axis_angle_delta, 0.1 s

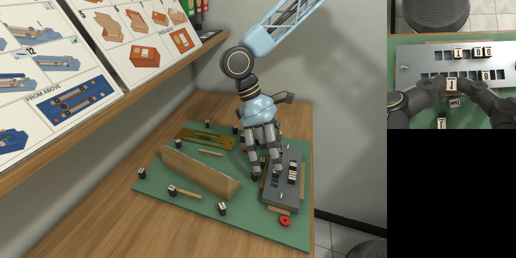R 692 61 97, -48 7 -88, 12 99 1, 9, tips 0 -18 175, 30 95 176, 0 15 178, -30 94 177. Camera 696 590 511, 37 -74 -56, -91 -40 -8

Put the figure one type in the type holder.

position: -1.1 0.6 -0.1; rotation: 0.31 0.48 0.82 4.8; gripper: 0.0; thumb: 0.0 0.8 -0.3; index: 0.0 0.0 0.0; middle: 0.0 -1.1 -0.5; ring: 0.0 0.0 0.0
